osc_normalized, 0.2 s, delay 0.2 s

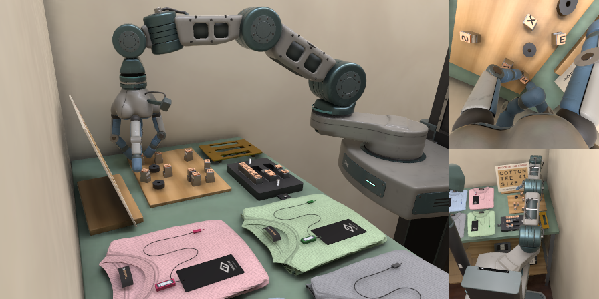R 710 -67 42, -1 0 -100, 100 2 -1, 21, tips 0 -20 157, 126 0 136, 0 20 158, 23 0 98. Base. Camera 650 702 353, -18 -91 -37, -98 19 2

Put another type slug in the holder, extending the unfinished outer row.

[0.000, 0.000, 0.000, 0.000, 0.000, 0.000, 0.83, 0.000, 0.028, 0.000, 0.000, 0.000, 0.000, 0.000, -0.030, 0.002, 0.000, 0.000, 0.000, 0.000, 0.000, 0.000]
